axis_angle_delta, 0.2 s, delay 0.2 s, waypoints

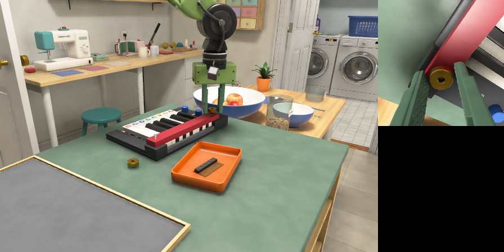R 925 213 892, 0 0 -100, -98 -21 0, 33. Camera 910 -559 1158, -6 93 -37, 100 7 1

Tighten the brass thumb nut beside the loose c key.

position: 0.0 0.0 0.0; rotation: 0.00 0.00 1.00 38.0; gripper: 3.4
